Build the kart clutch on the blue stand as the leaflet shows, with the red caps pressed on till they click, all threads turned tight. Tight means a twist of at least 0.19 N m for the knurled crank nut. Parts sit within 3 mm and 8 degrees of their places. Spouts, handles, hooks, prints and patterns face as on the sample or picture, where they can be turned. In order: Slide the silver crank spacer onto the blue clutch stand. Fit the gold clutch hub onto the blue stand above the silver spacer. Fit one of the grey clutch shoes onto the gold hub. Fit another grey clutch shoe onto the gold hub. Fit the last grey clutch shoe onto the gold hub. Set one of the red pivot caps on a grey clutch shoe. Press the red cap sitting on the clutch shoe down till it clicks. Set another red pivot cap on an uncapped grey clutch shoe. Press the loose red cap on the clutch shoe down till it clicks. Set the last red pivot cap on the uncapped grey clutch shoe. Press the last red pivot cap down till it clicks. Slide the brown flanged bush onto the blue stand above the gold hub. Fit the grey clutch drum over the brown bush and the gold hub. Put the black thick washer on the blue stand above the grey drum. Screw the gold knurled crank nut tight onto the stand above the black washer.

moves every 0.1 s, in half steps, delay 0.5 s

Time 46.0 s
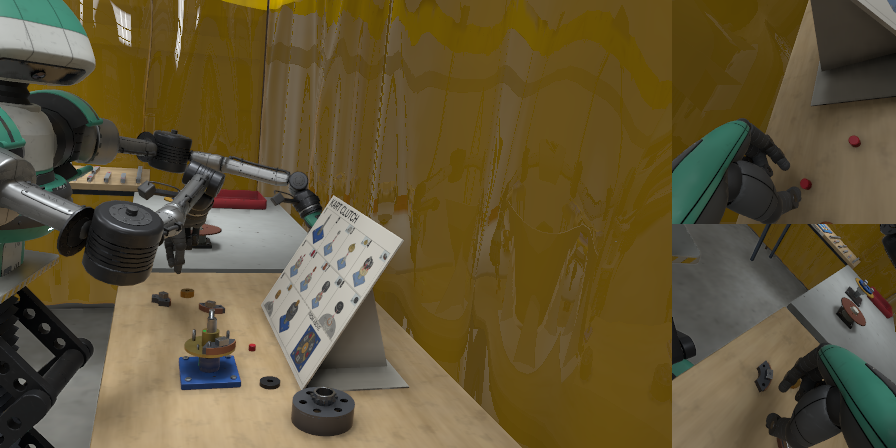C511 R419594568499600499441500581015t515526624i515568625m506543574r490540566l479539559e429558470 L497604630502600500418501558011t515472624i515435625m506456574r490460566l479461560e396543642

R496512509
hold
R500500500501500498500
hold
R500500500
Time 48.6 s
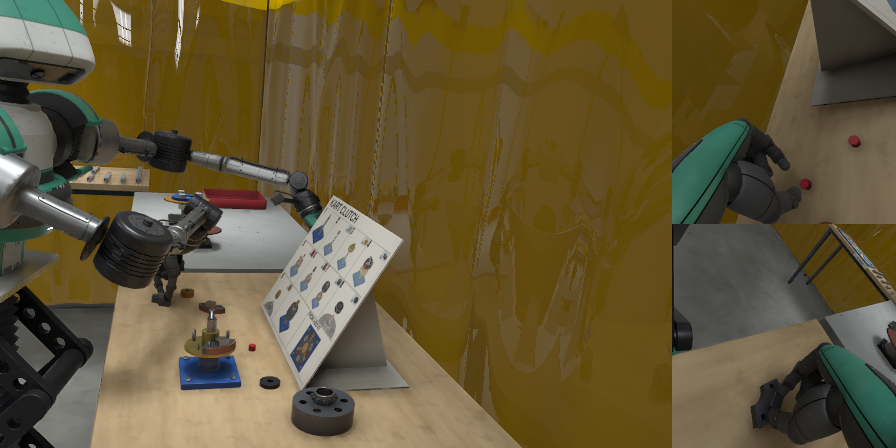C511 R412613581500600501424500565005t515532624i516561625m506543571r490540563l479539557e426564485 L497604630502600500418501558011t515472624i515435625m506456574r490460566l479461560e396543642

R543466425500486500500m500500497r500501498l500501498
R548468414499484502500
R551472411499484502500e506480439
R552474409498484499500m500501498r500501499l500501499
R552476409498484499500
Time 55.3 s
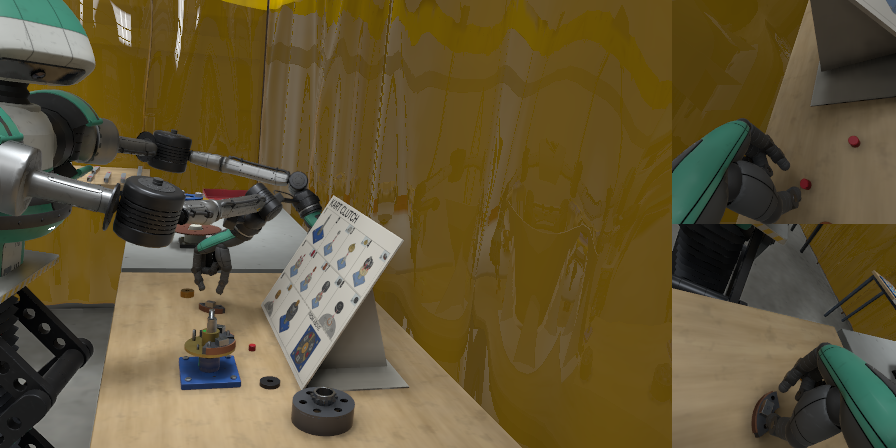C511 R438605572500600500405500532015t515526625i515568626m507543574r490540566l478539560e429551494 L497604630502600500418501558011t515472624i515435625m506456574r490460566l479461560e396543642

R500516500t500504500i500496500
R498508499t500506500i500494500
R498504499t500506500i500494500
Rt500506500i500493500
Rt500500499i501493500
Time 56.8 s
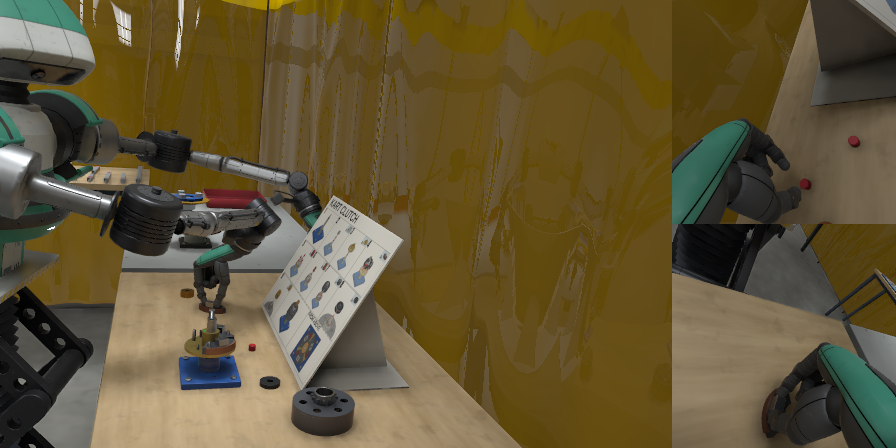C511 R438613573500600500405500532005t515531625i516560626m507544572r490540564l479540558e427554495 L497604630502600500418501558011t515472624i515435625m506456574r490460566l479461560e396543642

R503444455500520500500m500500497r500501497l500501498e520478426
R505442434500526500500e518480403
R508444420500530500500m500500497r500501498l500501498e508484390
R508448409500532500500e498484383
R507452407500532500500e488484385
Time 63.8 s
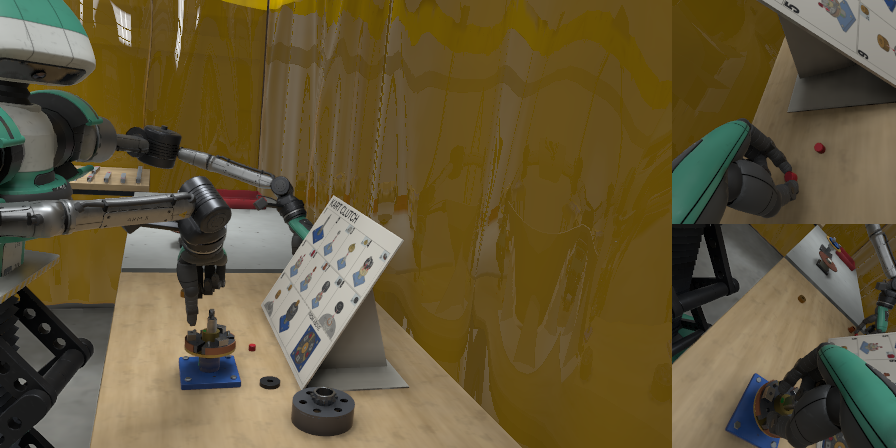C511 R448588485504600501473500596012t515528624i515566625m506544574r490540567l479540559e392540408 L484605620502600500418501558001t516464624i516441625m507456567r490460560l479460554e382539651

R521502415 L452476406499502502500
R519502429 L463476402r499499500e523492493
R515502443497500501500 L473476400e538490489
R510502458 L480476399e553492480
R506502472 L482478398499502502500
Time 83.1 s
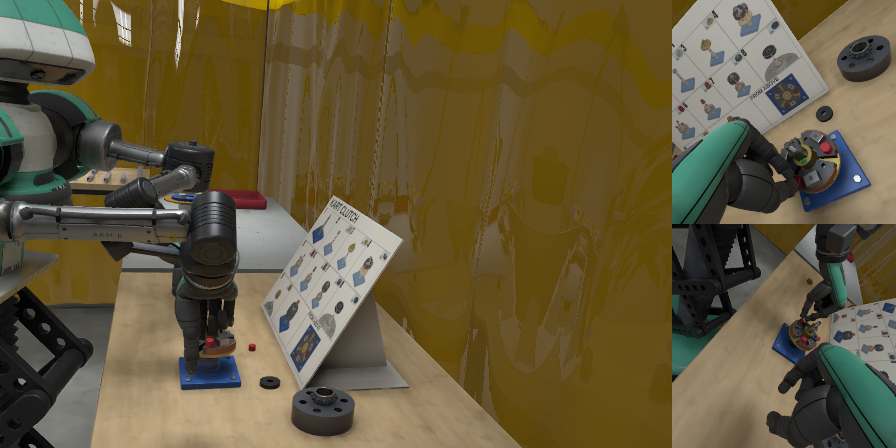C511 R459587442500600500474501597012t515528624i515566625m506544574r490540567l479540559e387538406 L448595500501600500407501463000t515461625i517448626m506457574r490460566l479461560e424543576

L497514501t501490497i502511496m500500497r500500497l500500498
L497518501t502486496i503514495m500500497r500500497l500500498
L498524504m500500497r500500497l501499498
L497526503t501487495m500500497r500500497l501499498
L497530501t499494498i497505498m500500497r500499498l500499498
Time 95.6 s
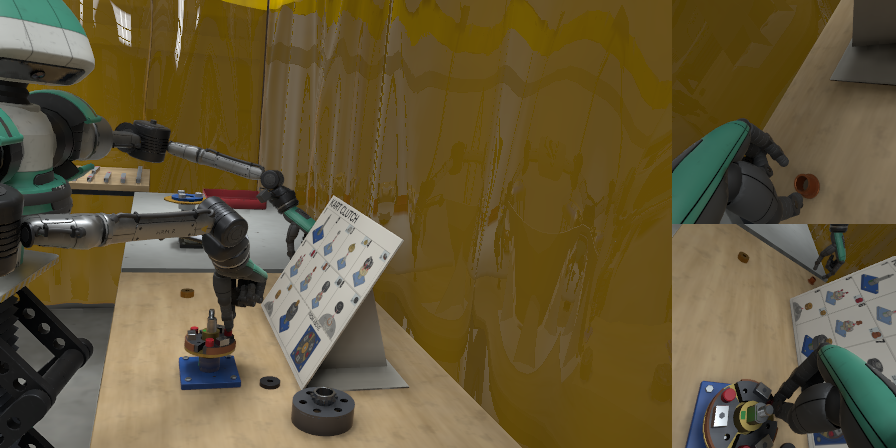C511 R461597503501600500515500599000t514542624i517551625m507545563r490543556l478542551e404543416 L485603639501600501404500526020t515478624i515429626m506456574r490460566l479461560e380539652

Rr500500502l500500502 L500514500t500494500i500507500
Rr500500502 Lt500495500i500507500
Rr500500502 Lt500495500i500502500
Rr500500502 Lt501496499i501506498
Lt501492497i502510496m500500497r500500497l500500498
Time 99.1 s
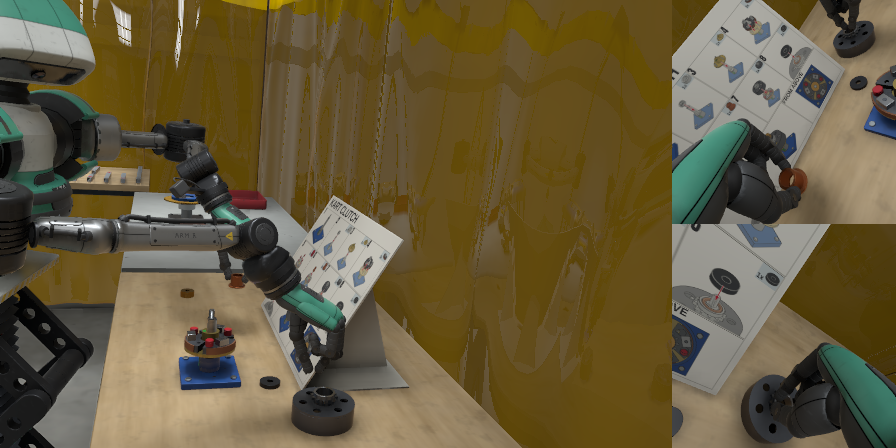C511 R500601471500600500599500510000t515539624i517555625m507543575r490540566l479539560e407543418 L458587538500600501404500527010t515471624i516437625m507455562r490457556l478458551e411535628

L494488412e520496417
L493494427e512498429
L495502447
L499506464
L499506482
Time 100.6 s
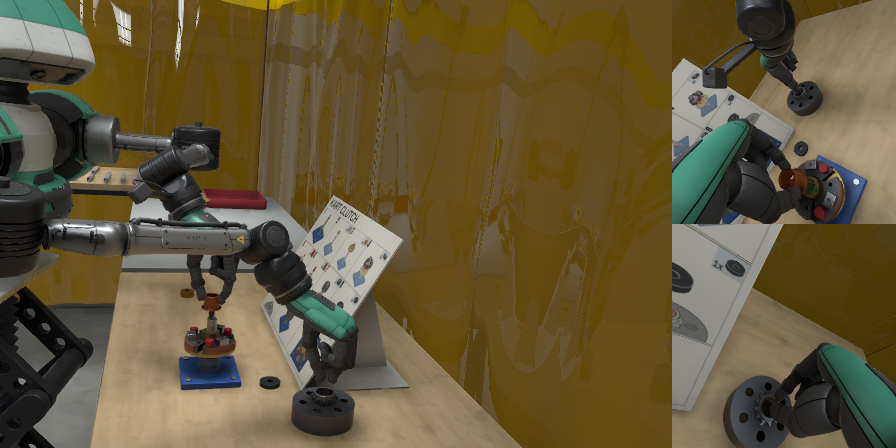C511 R503601469500600500600500500001t515536625i516560627m506543577r490540566l479539560e409543420 L455583496500600500404500527010t515471624i516437625m507455562r490457556l478458551e425534589

Rt500496499m501513499
hold
hold
hold
Rt500501500i500499500m500499500 L500500500501500498500
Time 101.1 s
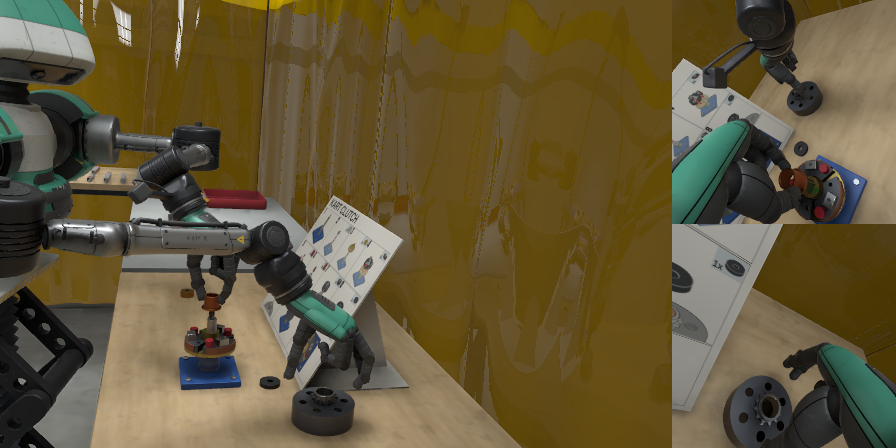C511 R503601469500600500600500500096t515489623i523605624m506599626r490540566l479539560e409543420 L455583496500600500404500527010t515471624i516437625m507455562r490457556l478458551e425534589

hold
L500504500503500499500
L500508500
L500510500
L499510502
L499510502
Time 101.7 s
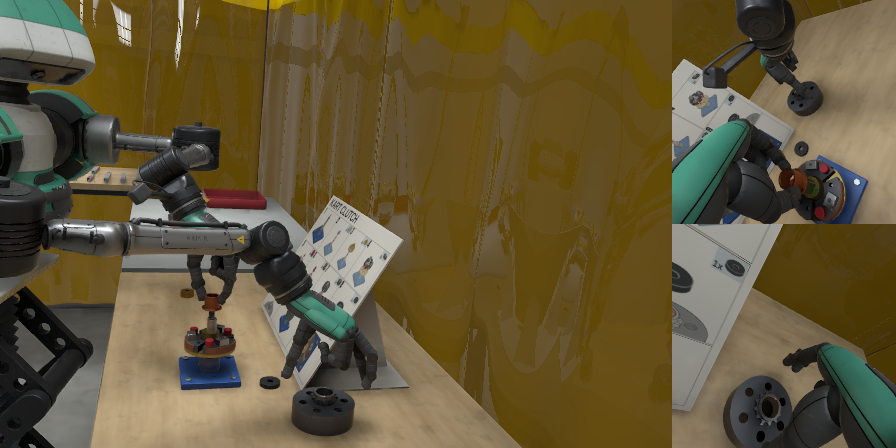C511 R503601469500600500600500500096t515489623i524605625m507605625r490540566l479539560e409543420 L455583496501600501404501527010t515471624i516437625m507455562r490457556l478458551e425534589

L499510502
L500510500
L500512500
L500512500
L500510500
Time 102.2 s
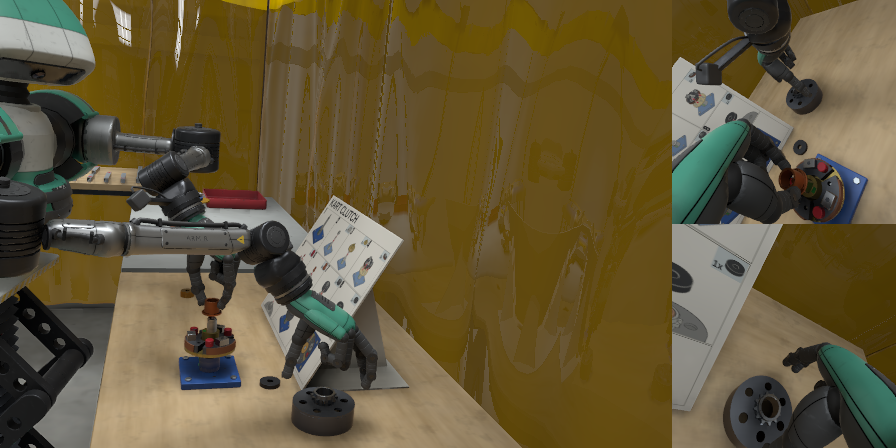C511 R503601469500600500600500500096t515489623i524605624m506605625r490540566l479539560e409543420 L455586496501600502404501527010t515471624i516437625m507455562r490457556l478458551e425535588

L500508500
L498510499
L498510499
L500510500
L499510502
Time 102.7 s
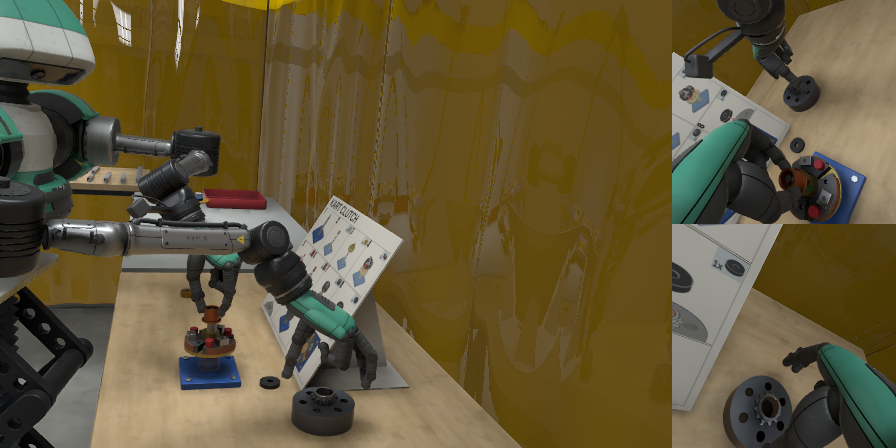C511 R503601469500600500600500500096t515489623i524605624m506605625r490540566l479539560e409543420 L455589496501600502404501527010t515471624i516437625m507455562r490457556l478458551e425536588

L499512502
L500508500
hold
hold
hold
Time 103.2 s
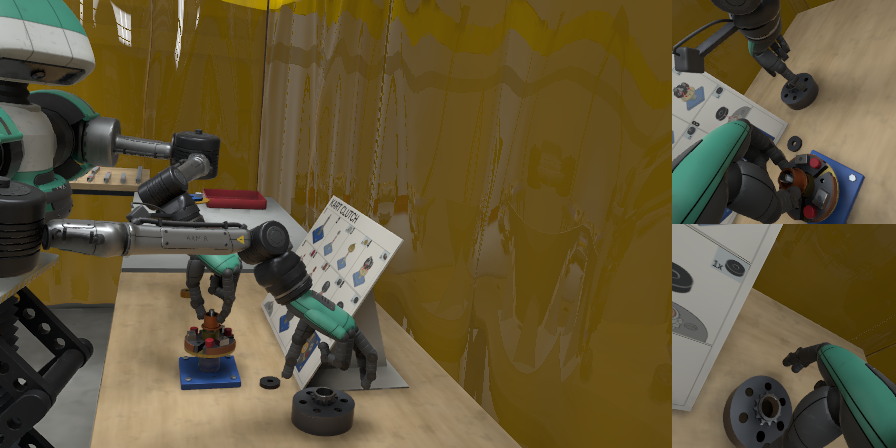C511 R503601469500600500600500500096t515489623i524605624m506605625r490540566l479539560e409543420 L455592496501600502404501527010t515471624i516437625m507455562r490457556l478458551e425538588

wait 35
Lt500487496
Li502511497
R500504500 Lt500494499i501506499
R498512499 Lt501500500i499500500
R498516499 L500498500t501501500i500500499
R501516498499502497500 L500496500t501502500i500499500
R500512500 L498488504t500502500i500498500
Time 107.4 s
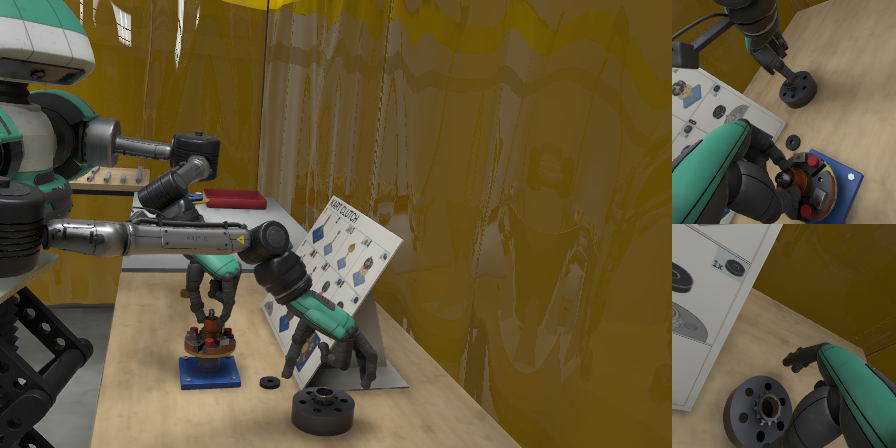C511 R503601469500600500600500500096t515489623i524605624m506605625r490540566l479539560e409543420 L455593496501600502404501527010t515471624i516437625m507455562r490457556l478458551e425538588

R499504502500500500500 L498478510t500503500i500497500e501484513
L498472530498502499500t500504500i500494500m500501505r500501502l500501501e499480532
R500498500 L496470553500504500500m500501506r500502506l501502505e493482558
L496474577500506500500m499500507r500501505l500502504e486486579
L493482593500506500500m499500506r500501503l501501506e478490598
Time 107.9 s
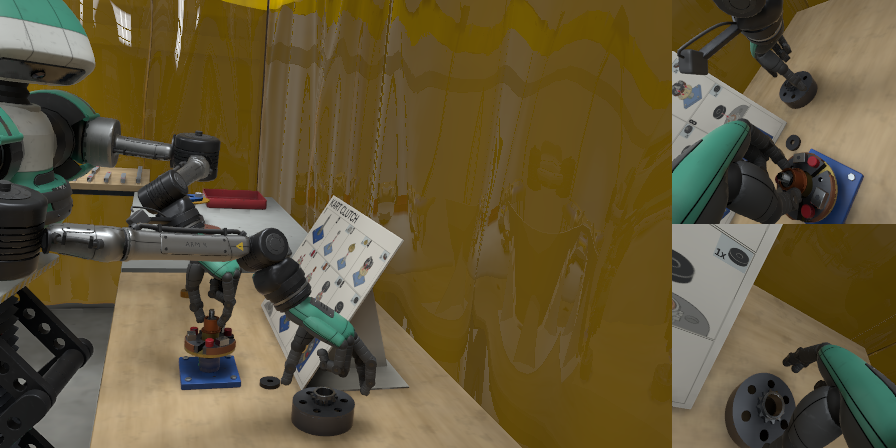C511 R503605468501600499600499499096t515489623i524605624m506605625r490540566l479539560e409545420 L455592496501600502404501527013t515473624i515435625m507455562r490457556l478458551e425538588

L493490604499506502500m500500505r500500502e468496606
L493492604499508502500m500500502r500500502l501500504e457498606
L493496604500508500500m500500502r500500502l500500502e448498601
L493500604502506501500r500500502e440500600
L493502604501506503500m500500502r500500502e430500591
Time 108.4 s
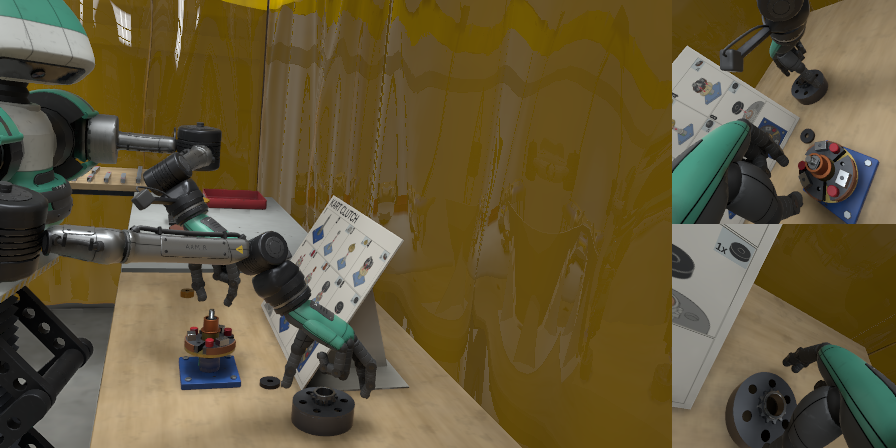C511 R503605468501600500600499499096t515489623i524605624m506605625r490540566l479539560e409544420 L454585510502600501405502530020t515477624i515429626m506456569r490459561l478460555e422534605

L493500604499508502500r500500502e419500586
L493502602500508500500e414500580
L492504600500506500500r500501501e412502568
L495500588500506500500
L496500573501504503500
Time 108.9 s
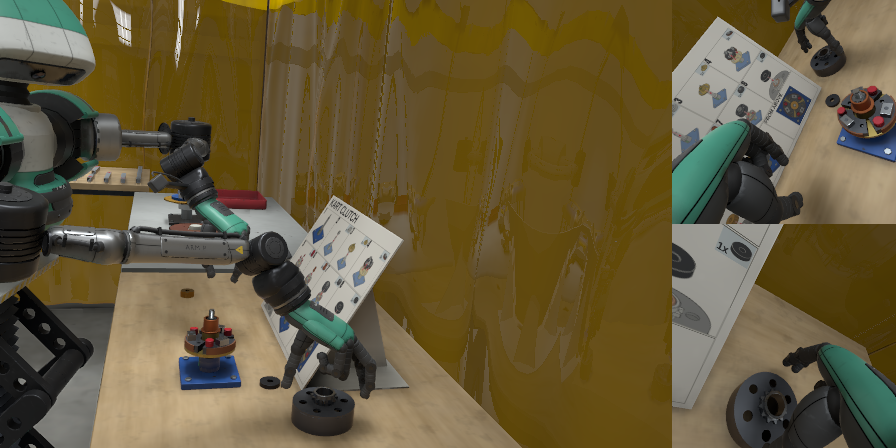C511 R503605468501600500600499499096t515489623i524605624m506605625r490540566l479539560e409545420 L452584538502600501407501536020t515477624i515429626m506456573r490459564l478461559e407534633

L497500556501502503500
L496500538500502500500
L497500521500502500500
L499500508
L501500503
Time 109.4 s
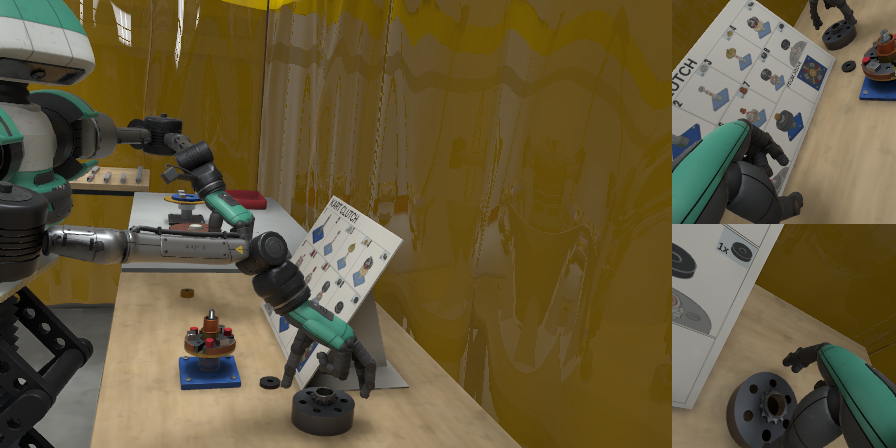C511 R503605469501600500600499499096t515489623i524605624m506605625r490540566l479539560e409545420 L450585564502600500409502542020t515477624i515429626m506456574r490460566l478461559e384534650

hold
hold
hold
hold
hold
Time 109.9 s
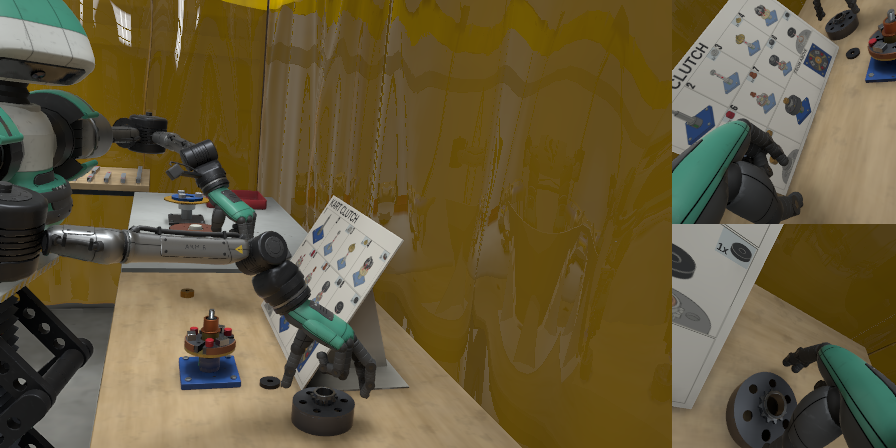C511 R503605469501600500600499499096t515489623i524605624m506605625r490540566l479539560e409545420 L450585571501600500410501543020t515477624i515429626m506456574r490460566l478461559e379534652

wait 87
R498510499
R498522499
R500528500
R500528500
R500524500
R500516500t500508501i500494501m500496500
R500508500t500510501i500491501m500494500
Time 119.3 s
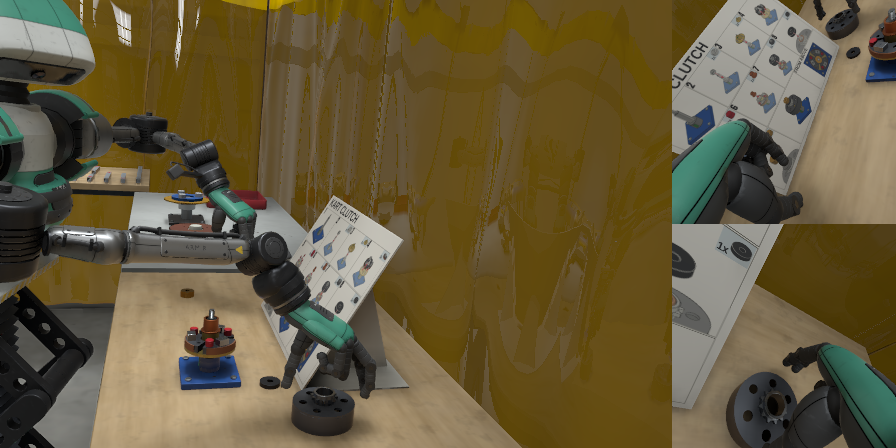C511 R503606468501600500600499499096t515489623i524605624m506605625r490540566l479539560e409545420 L450585571501600500410501543020t515477624i515429626m506456574r490460566l478461559e379534652

R500504500t500509501m500494501
Rt500501500i500499500m500494500
Rm500499500
Rt501517502i499491502m500494501r500500499l500500499
Rt501532500i499484502m500487500r500500497l501500497
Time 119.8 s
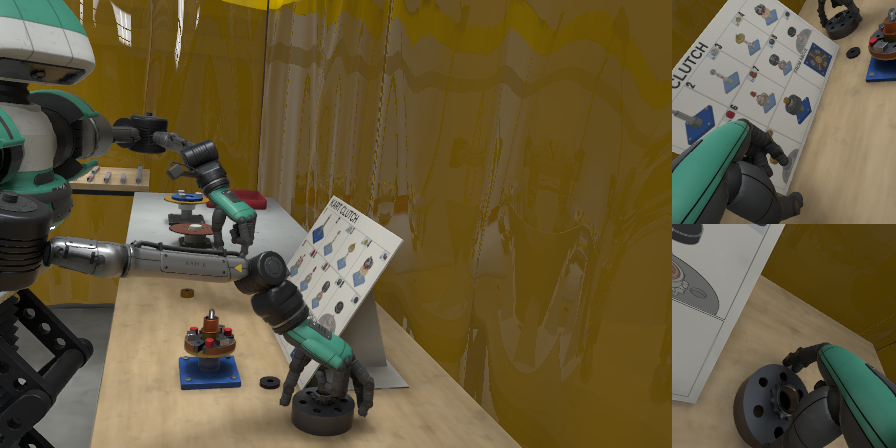C511 R503613468501600500600499499094t515493624i524601625m506603625r490540566l479539560e409547421 L450585571501600500410501543020t515477624i515429626m506456574r490460566l478461559e379534652

Rt502543497i499478501m500481499
Rr500500497l501501497
Rr500500497l501500498
Rt502540497l500500498
R500498500m499481499r500500497l500500498
R498494499
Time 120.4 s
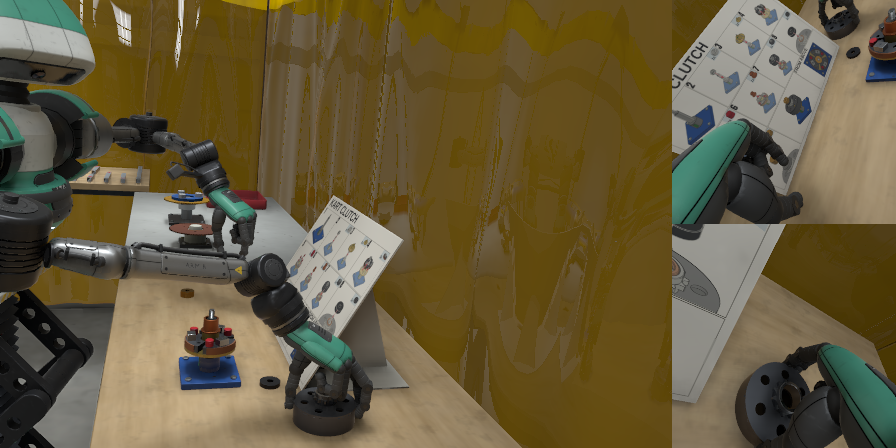C511 R503613468501600500600499499086t515497624i524598625m506599625r490540564l479539558e409547421 L450585571501600500410501543020t515477624i515429626m506456574r490460566l478461559e379534652

R500490500r500501497l500501498
R500484500
R500480500
R500480500m500481499r499501498l500501498
R500486500
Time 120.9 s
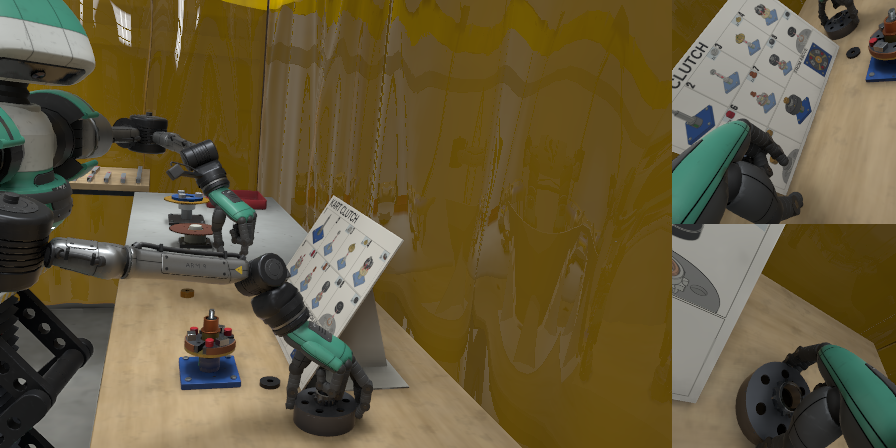C511 R503613468501600499600499499085t515498624i524598625m506598625r490540559l479540554e409547421 L450585571501600500410501543020t515477624i515429626m506456574r490460566l478461559e379534652

hold
R498496499
Re501492498
hold
hold
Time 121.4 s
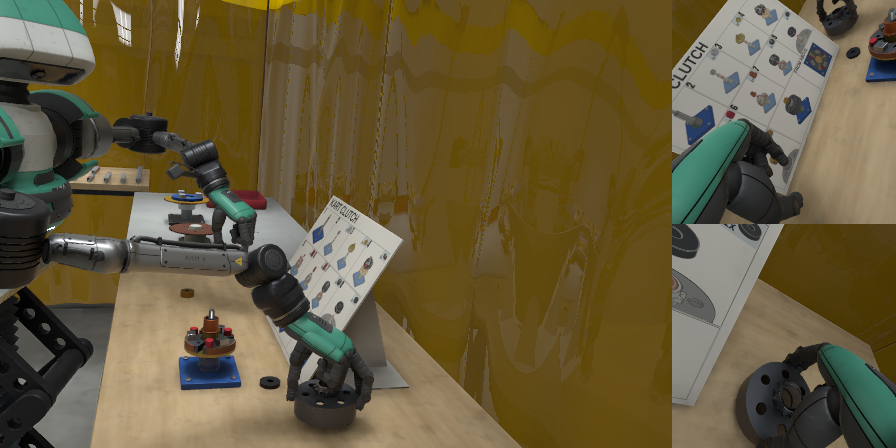C511 R503609468501600500600499499085t515498624i524598625m506598625r490542556l478541551e409546421 L450585571501600500410501543020t515477624i515429626m506456574r490460566l478461559e379534652

R494486504500502500500
R487470509500504500500
R472454518500508500500
R455446528500514500500
R437440537500518500500
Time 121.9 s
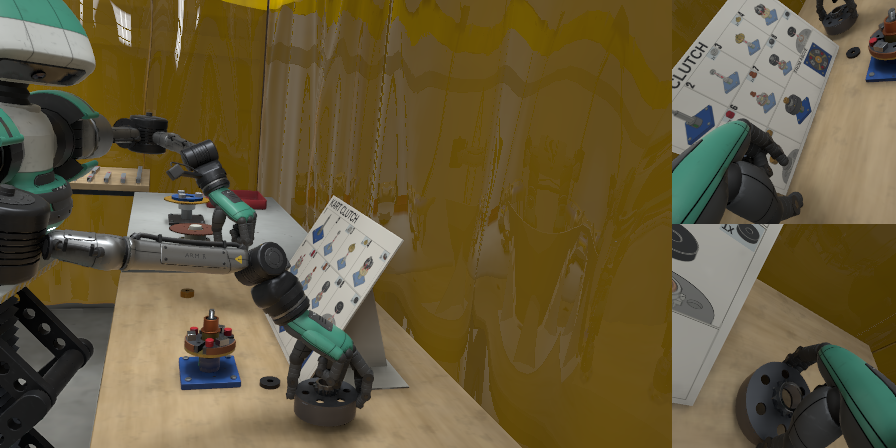C511 R503609468501600500600499499085t515498624i524598625m506598625r490542556l478541551e409545420 L450585571501600500410501543020t515477624i515429626m506456574r490460566l478461559e379534652

R427438544500520500500
R424438547499522502500
R421442548499522502500e505480502
R421444550499520502500e512480508
R418448551499520502500e519484515
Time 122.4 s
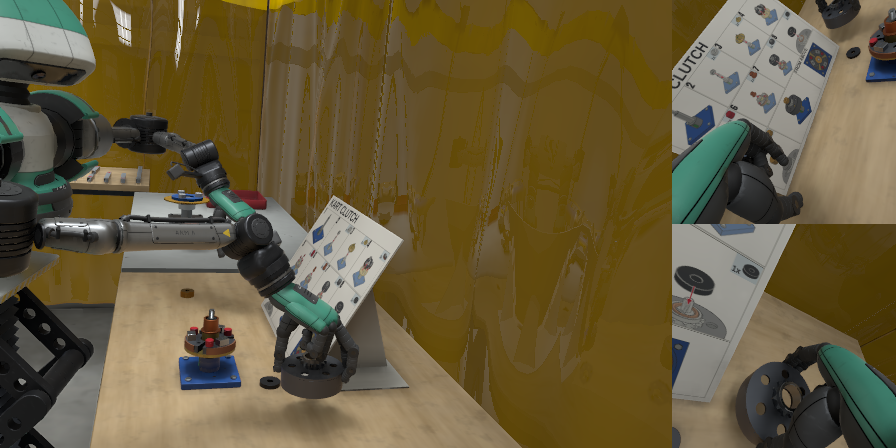C511 R494597474501600500599499489085t515498624i524598625m506598625r490542556l478541551e406542417 L450585571501600500410501543020t515477624i515429626m506456574r490460566l478461559e379534652

R415454552498520504500e526488520
R415462552499520502500e530490527
R421490550499520502500t504540497i497478501r500502500e534500533
R430518543499518502500e533512534
R457546527500512504500e521520522
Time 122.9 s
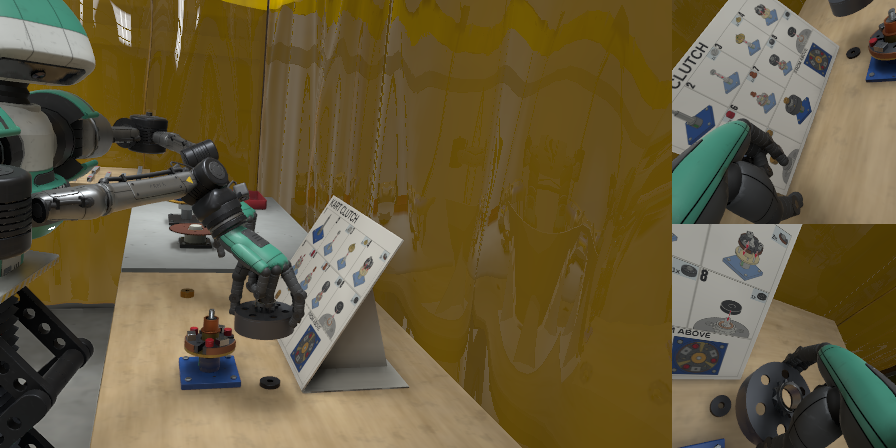C511 R472582486502600499595498470085t515498624i524598625m506598625r490542556l478541551e408538418 L450585571501600500410501543020t515477624i515429626m506456574r490460566l478461559e379534652

R485558509
R498550499499502502500
R498534499t501540497i499478502
R499516502
R499504502
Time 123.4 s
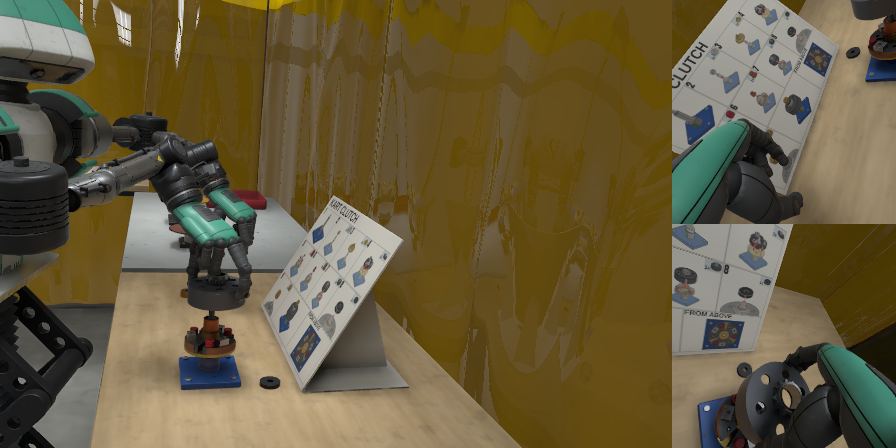C511 R454583497501600498589499455085t516498624i523598625m506598625r490543556l478541551e415539425 L450585571501600500410501543020t515477624i515429626m506456574r490460566l478461559e379534652

hold
hold
hold
R498498499500498500500t500540497m501481499
R498500499501496498500
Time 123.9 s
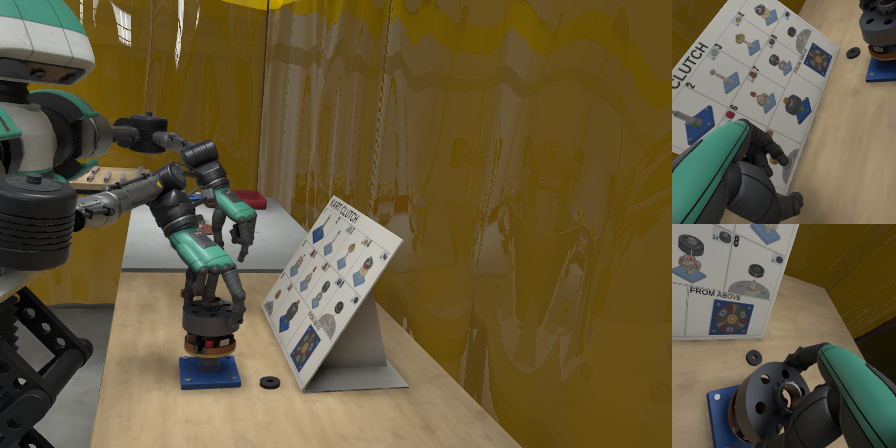C511 R454591497500600498589499454085t516498624i524598625m506598625r490543556l478541551e415543426 L450585571501600500410501543020t515477624i515429626m506456574r490460566l478461559e379534652

R500504500
R500506500
R500508500
R500508500
R500508500
R498508499
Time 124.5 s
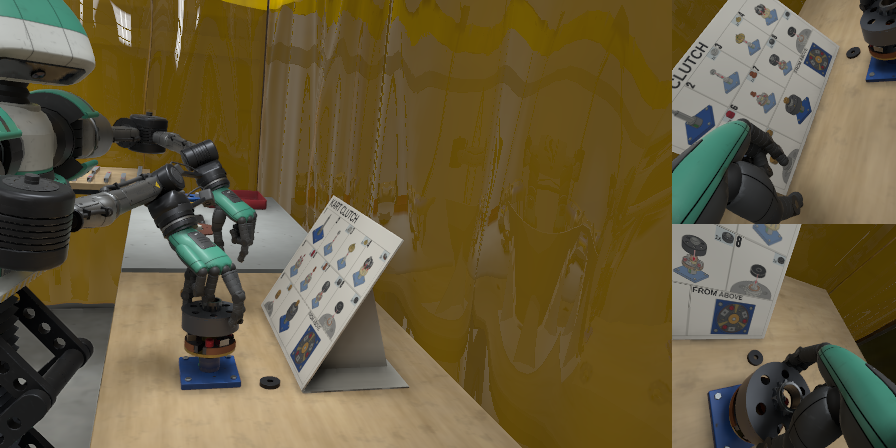C511 R453591497500600499590499456085t514498624i524598625m507598625r490543556l478541551e414543425 L450585571501600500410501543020t515477624i515429626m506456574r490460566l478461559e379534652

R498508499
R500508500
R500510500t503540497
R500514500501500503500
R500498500499500502500
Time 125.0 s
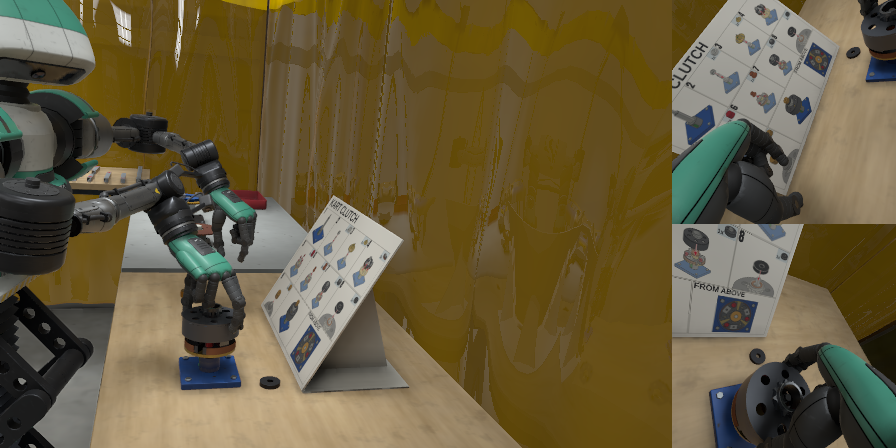C511 R453594497500600498590499456085t514498624i524598625m507598625r490543556l478541551e414544425 L450585571501600500410501543020t515477624i515429626m506456574r490460566l478461559e379534652

R498498499499500502500
R500500500
hold
hold
hold
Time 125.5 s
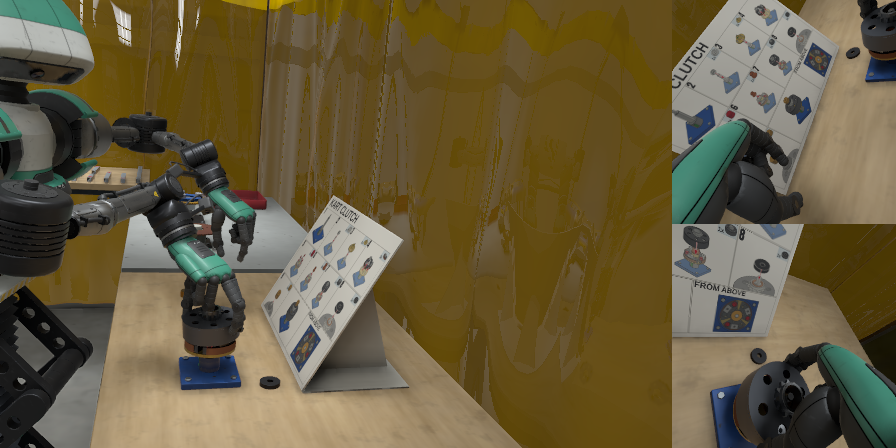C511 R453594497501600499589499455085t514498624i524598625m507599625r490543556l478541551e414544425 L450585571501600500410501543020t515477624i515429626m506456574r490460566l478461559e379534652

hold
R500502500
R500504500t504540497
R498504499
R498504499
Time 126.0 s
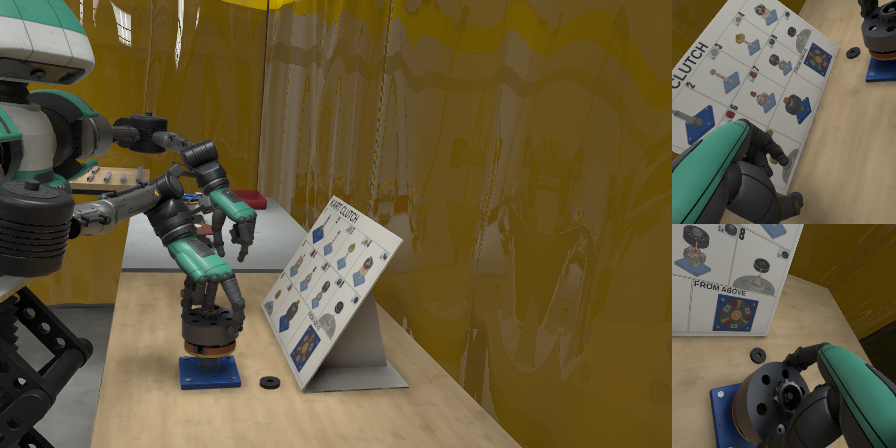C511 R453594497500600499590499455085t514498624i524598625m507598625r490543556l478541551e414544425 L450585571501600500410501543020t515477624i515429626m506456574r490460566l478461559e379534652

hold
R500502500
R499500502
hold
R500498500
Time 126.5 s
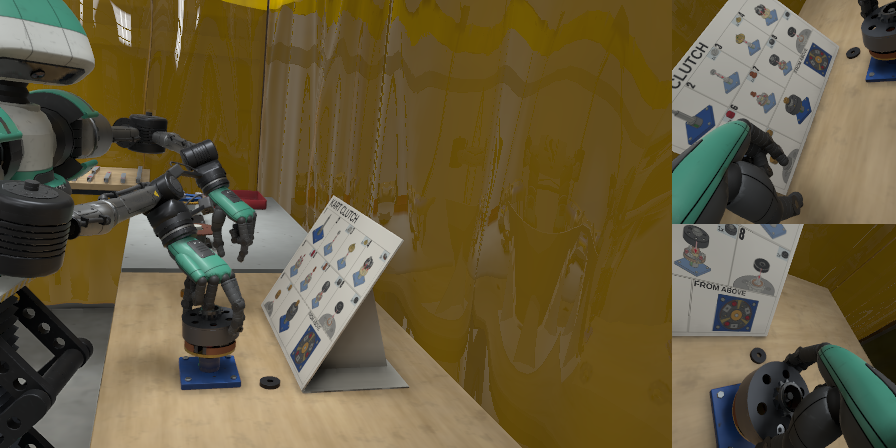C511 R453595497501600499590499455085t516498624i524598625m507598625r490543556l478541551e414544425 L450585571501600500410501543020t515477624i515429626m506456574r490460566l478461559e379534652

R502496501
R502500501
R499504502
R499506502
R500506500
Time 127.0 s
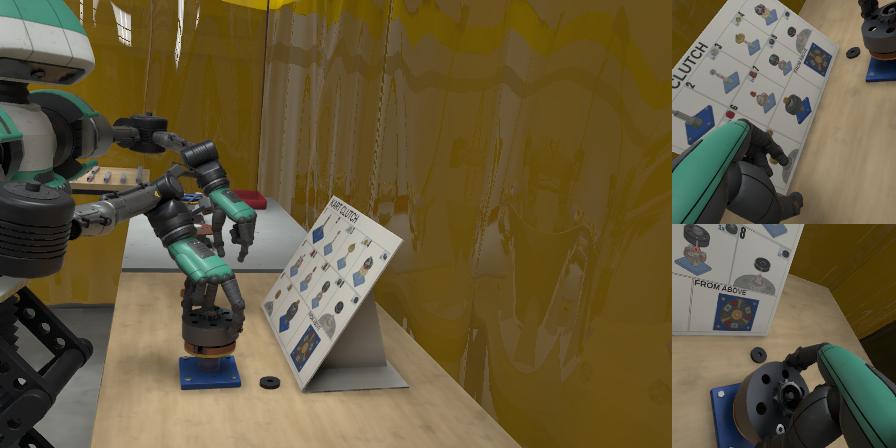C511 R454595497500600499590499455085t516498624i524598625m507598625r490543556l478541551e414544425 L450585571501600500410501543020t515477624i515429626m506456574r490460566l478461559e379534652

R500506500
R500506500499500502500
R500506500t501540497
R500506500
R498506499
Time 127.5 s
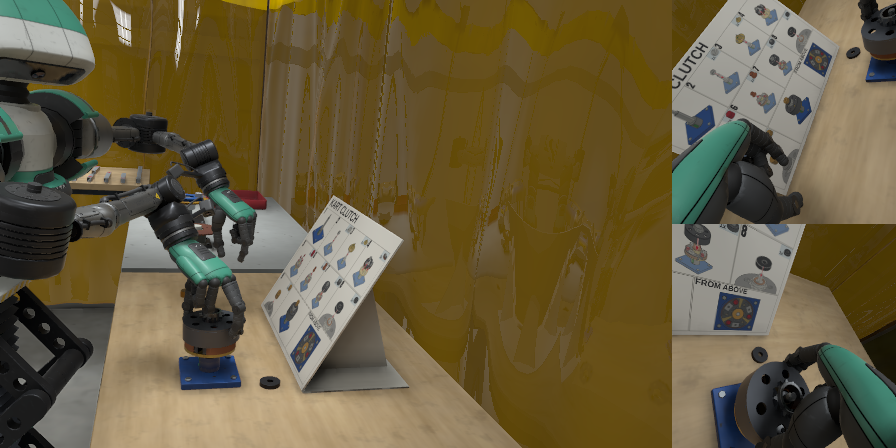C511 R454596498500600499590499455085t516498624i524598625m507598625r490543556l478541551e414545426 L450585571501600500410501543020t515477624i515429626m506456574r490460566l478461559e379534652

R498506499
R500508500
R500508500
R500508500499500502500
hold
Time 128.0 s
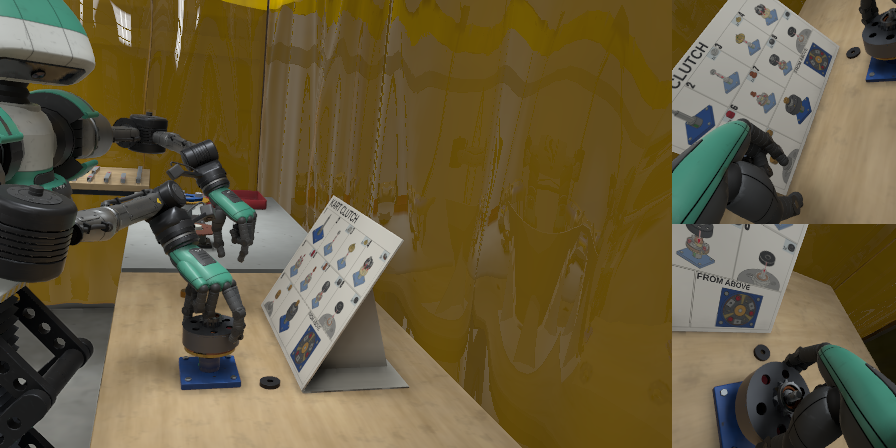C511 R454598498499600498590500456085t515498624i524598625m507598625r490543556l478541551e414546426 L450585571501600500410501543020t515477624i515429626m506456574r490460566l478461559e379534652

R498510499
R498508499499500502500
hold
R498508499498500504500
R498506499
